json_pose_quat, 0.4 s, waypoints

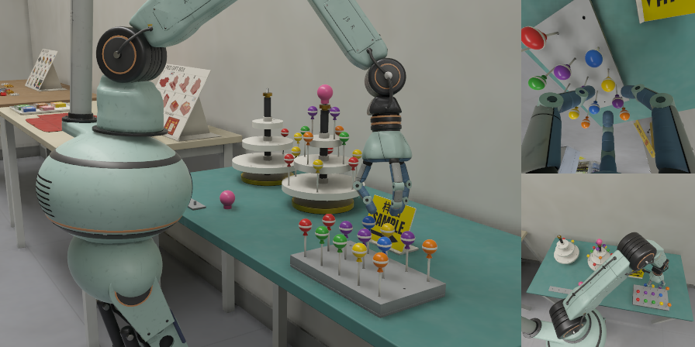R 324 -462 139, -10 -21 -97, 61 -79 11, 44, tips 0 -30 146, 26 15 147, -26 15 147. Base. Camera -503 -1315 499, 51 82 -24, 85 -53 0
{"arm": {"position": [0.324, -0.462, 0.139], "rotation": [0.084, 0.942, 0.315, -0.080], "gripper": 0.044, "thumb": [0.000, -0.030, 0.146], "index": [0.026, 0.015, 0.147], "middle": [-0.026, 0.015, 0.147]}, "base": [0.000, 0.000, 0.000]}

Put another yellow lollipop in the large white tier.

{"arm": {"position": [0.325, -0.462, 0.103], "rotation": [0.085, 0.942, 0.315, -0.081], "gripper": 0.029, "thumb": [0.000, -0.023, 0.147], "index": [0.019, 0.010, 0.147], "middle": [-0.018, 0.010, 0.147]}}
